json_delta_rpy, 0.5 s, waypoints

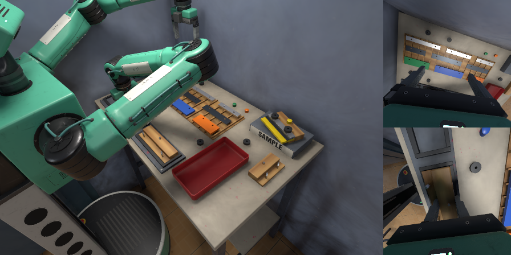R 369 47 55, 0 0 -100, 99 -13 0, 39. L 693 -1 273, 0 0 -100, 0 -100 0, 110. Base. Camera 44 -723 652, 47 55 -68, 70 -71 -9

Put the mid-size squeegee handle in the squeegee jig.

{"right": {"position": {"x": 0.1, "y": -0.8, "z": -7.7}, "rotation": {"roll": -2.4, "pitch": -4.3, "yaw": 0.4}, "grip": 0.28}, "left": {"position": {"x": -0.1, "y": 0.7, "z": 0.1}, "rotation": {"roll": 0.0, "pitch": -0.1, "yaw": 0.0}}}
